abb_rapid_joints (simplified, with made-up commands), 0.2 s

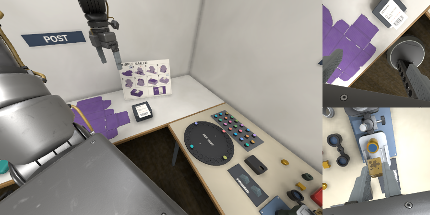R joints 122 50 -118 133 -74 13 -71, 401 -323 1039, 0 1 -100, -87 48 0, 21. L joints -3 142 2 102 -73 50 112, 371 529 1269, 0 0 -100, 0 -100 0, 110. Torso joints 764. Base. Head 37 44. Camera 116 50 1464, 58 43 -69, 60 -80 0
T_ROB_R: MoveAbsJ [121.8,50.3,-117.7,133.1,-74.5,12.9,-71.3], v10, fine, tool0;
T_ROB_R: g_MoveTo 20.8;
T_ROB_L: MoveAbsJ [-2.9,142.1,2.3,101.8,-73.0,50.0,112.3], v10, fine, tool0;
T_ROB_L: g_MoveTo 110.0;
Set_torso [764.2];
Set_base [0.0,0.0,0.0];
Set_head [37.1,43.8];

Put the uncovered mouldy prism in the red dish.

T_ROB_R: MoveAbsJ [125.2,50.2,-122.4,128.5,-73.1,14.7,-76.9], v100, fine, tool0;
T_ROB_R: g_MoveTo 0.0;
T_ROB_L: MoveAbsJ [-3.1,142.2,2.3,101.6,-73.0,50.1,112.3], v10, fine, tool0;
